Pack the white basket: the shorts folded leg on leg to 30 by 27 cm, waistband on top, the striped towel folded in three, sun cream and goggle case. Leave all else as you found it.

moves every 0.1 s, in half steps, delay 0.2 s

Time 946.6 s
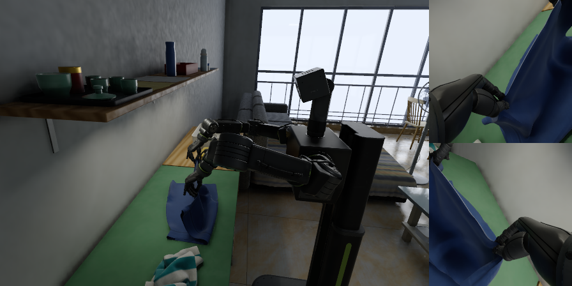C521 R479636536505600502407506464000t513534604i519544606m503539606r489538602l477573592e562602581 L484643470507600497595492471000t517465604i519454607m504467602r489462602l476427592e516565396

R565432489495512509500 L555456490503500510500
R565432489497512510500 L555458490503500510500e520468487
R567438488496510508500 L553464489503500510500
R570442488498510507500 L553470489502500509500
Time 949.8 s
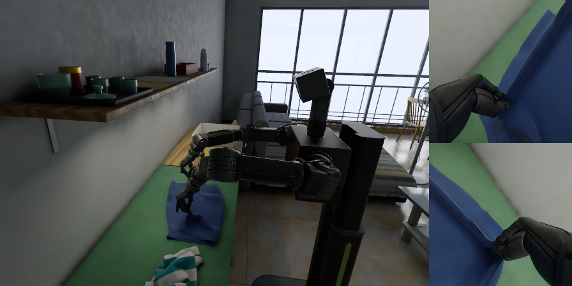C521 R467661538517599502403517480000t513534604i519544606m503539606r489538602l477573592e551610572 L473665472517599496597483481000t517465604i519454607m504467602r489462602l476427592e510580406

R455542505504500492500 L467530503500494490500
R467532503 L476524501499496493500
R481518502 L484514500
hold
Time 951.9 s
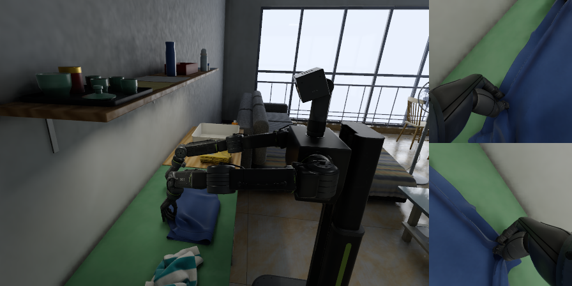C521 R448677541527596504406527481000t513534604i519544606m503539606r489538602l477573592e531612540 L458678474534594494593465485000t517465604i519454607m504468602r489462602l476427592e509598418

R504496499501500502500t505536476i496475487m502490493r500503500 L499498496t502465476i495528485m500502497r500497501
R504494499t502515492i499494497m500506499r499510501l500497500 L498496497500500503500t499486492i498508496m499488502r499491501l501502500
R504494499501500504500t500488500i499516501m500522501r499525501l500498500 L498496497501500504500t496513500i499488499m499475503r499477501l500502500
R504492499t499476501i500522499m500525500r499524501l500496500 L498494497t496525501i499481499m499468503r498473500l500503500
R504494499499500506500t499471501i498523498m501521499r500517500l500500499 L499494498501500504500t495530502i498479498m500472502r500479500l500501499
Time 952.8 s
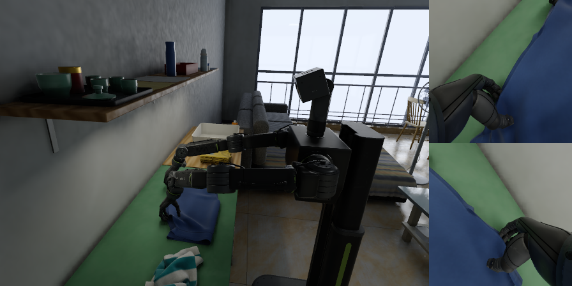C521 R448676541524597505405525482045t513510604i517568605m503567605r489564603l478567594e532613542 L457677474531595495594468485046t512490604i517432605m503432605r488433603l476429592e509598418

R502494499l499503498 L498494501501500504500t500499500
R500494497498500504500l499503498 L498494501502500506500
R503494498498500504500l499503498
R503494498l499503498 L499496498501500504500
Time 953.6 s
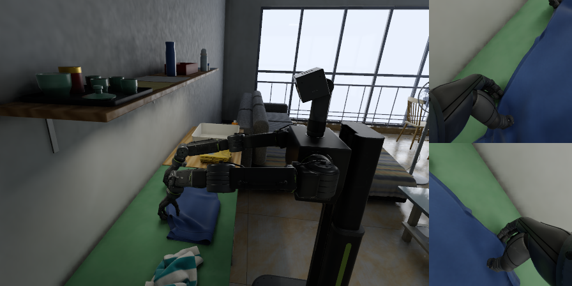C521 R447675541520598503404521481044t513511605i517568606m504568605r489568602l477567594e533613545 L456676474527596496595472485044t513489604i517433605m503433605r490432602l477430592e509596417

Rl499503498
Rl500503498 L504498499
Rl500503498
R506498498l499503498
Rl499503498
R507498499l499503498
Rl499503498
Rl499503498
Rl499503498
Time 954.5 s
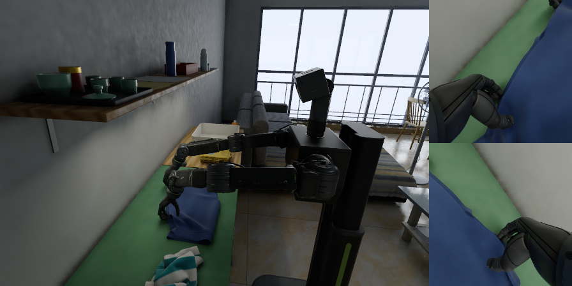C521 R447675541520598503404521481044t513511605i517568606m504568605r489568602l478567594e534613545 L456676474527596496595472485044t513489604i517433605m503433605r490432602l477430592e509596417

Rl499503498
R505496496l499503498
R503490498500500503500l499503498 L500494497500500503500
R499480498497502510500l499503498 L498486497501500507500
R495462504496504518500l499503498 L493470495503500513500e500490480
R495442507495506527500l499503498 L493454491503500520500e498484466
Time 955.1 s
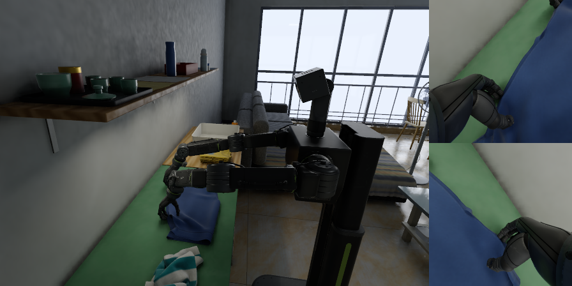C521 R447675541520598503404521481044t513511605i517568606m504568605r490568602l478567594e534613546 L456676474527596496595473485044t513489604i517433605m503433605r490432602l477430592e509596417

R501430512496510531500l499503498 L494442482504502525500
R511424517495512529500l499503498e545484577 L496436470504504525500
R527428527495512527500l499503498e550480580 L504436456505508522500
R540432537496512521500l499503498 L510436441505512522500
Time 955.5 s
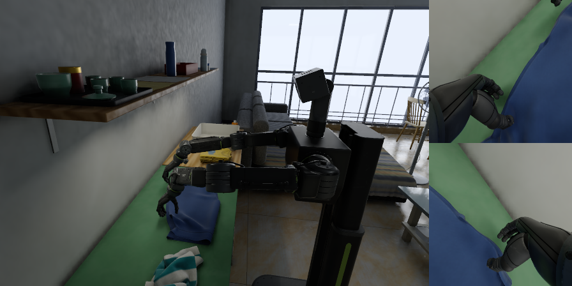C521 R445668542509600502402509484044t513511605i517568606m504568605r490568602l477567594e538613555 L454670473518598497597481485044t513489604i517433605m503433605r490432602l477430592e509593412

R556438548496514518500l500503498 L515440425505516519500
R571442558498514514500l500503498 L521442410505520516500
R575452560499514511500l499503498 L522450409504520512500e531464394
R570464554499510506500l499503498 L522460421503520508500
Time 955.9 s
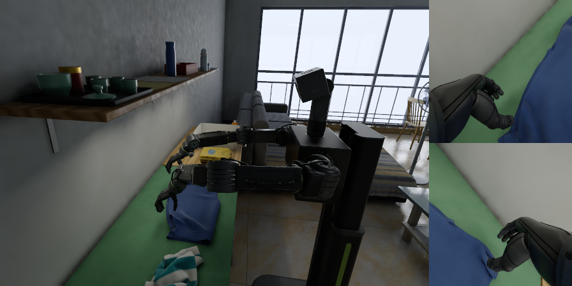C521 R450657547496600500401496491044t513511605i517568606m504568605r490568602l477567594e547610568 L454661466506600498598494479044t513489604i517433605m503433605r490432602l477430592e510586400

R552478538500508503500l499503499 L518472442501514504500
R532490521l499503498
R515496509l499503498
Rl499503498
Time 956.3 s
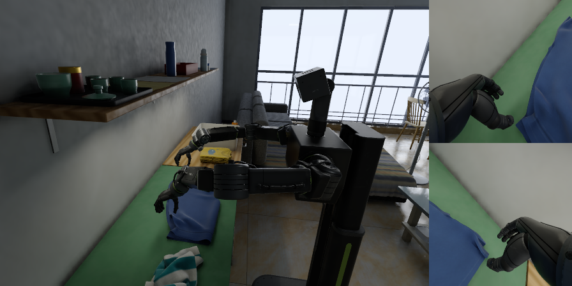C521 R459651555491600500400491497044t513511605i517568606m504568605r490568602l478567594e559607579 L457654454500600500595500470044t513489604i517433605m503433605r490432602l477430592e515581385

Rl499503498
Rl499503498
Rl499503498
Rl499503498
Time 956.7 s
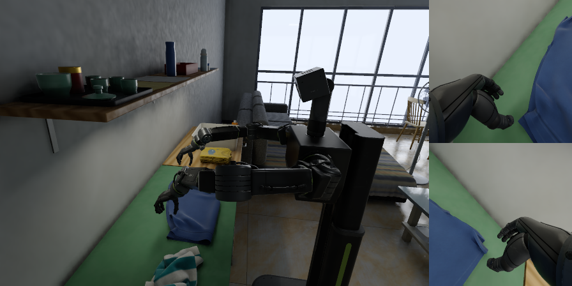C521 R462651557491600500400491498044t513511605i517568606m504568605r490568602l478567594e561607580 L458653451500600500595500468044t513489604i517433605m503433605r490432602l477430592e516580383

Rl499503498
R500498500l499503498
Rl499503498
R499498498l499503498
Rl499503498
Rl499503498
R502498499l500503498
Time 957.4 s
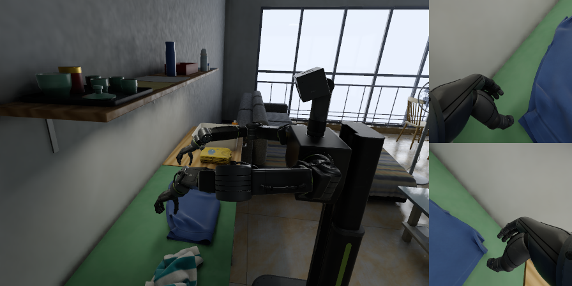C521 R461651557491600500400491498044t513511605i517568606m504568605r490568602l477567594e561607580 L458653451500600500595500468044t513489604i517433605m503433605r490432602l477430592e516580383

Rl500503498
R502498496t500498500i500502500m500502500r500503500l499505498 L504498499t500502500i500497500m500498500r500498500l500498500
R498500484500498500500l499505498 L517498499500504500500
R494502467499494498500t500498500l499505498 L532500502501508502500t500502500m500498500
R488504443500490497500l499504498 L557502508501514502500
R484508421500486497500 L577504513502518503500
R479512405502484496500 L593506521502522503500
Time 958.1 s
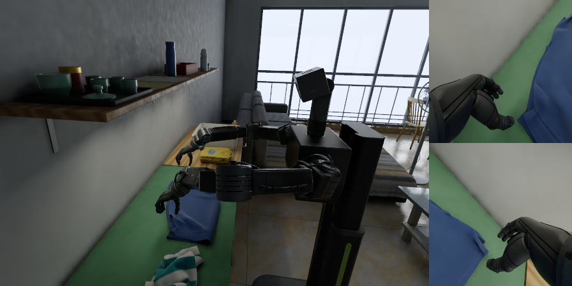C521 R461651555491600500400491497047t513510605i517569606m504569605r489570602l478569593e560607579 L459653451500600500594500467047t512490604i517430605m503431605r490430602l476428592e516580382

R477518393501484494500 L602510529502524506500e508506481
R476522389501482494500 L605514537502524503500e502508493
R477524390501484494500e443508443 L603518544502524503500e497512502
R481526392501484494500 L597520549501524502500e491516512
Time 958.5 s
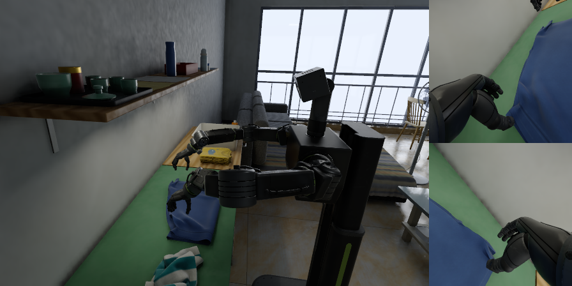C521 R458652544493600499401493491048t513509605i517569606m504569605r489570602l478569593e553609574 L470654454498600501591502458048t512491604i517430605m503430605r490430602l476428592e518581378

R482528397501484494500 L590522554501522502500e486522524
R485534397501486494500 L587526562501522502500e480528536
R486538401501486494500 L582532568501520502500e474530548
R487544406501488494500 L578538576503520500500e472538565
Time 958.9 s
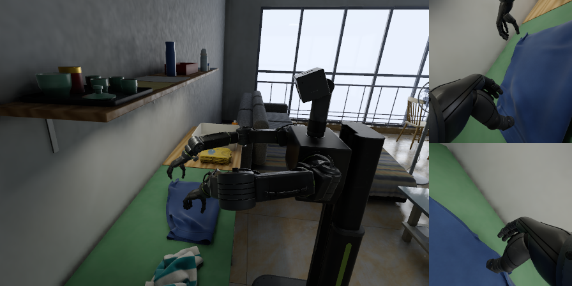C521 R454657525497600499402497481048t513509605i517569606m504569605r489570602l478569593e545611565 L487657462496600502584505446048t512491604i517430605m503430605r490430602l476428592e517583379

R487546409502488496500 L574544581503520500500e471542573
R490550416502488496500 L567546582503518500500e473548579
R490546426502490496500 L559544581501516502500
R494542441502492496500 L547540570501512502500
